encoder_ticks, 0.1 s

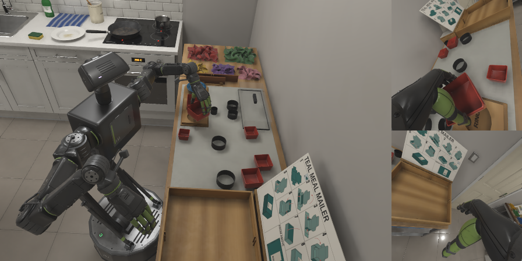R joints 92 72 -48 106 -98 101 -150, 433 -372 309, 0 0 -100, 100 0 0, 96, tips 15 -12 123, 21 106 124, 4 106 125, -13 107 122, -28 104 102. L joints 123 118 -102 128 97 -76 -13, 291 418 134, 1 -1 -100, -91 42 -1, 96, tips 15 11 123, 21 -102 125, 4 -100 125, -13 -100 122, -27 -96 107. Torso joints 411. Base. Camera 770 -729 1140, -28 67 -69, 90 43 5
3099,2864,1497,3259,937,3195,345,96,15,-12,123,21,106,124,4,106,125,-13,107,122,-28,104,102,3444,3391,890,3502,3156,1182,1899,96,15,11,123,21,-102,125,4,-100,125,-13,-100,122,-27,-96,107,411,0,0,2048

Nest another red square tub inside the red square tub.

3100,2863,1497,3259,937,3196,345,96,15,-12,123,21,106,124,4,106,125,-13,107,122,-28,104,102,3432,3438,933,3503,3122,1159,1951,82,14,-7,126,20,-95,127,4,-93,126,-13,-97,122,-27,-96,107,410,0,0,2048
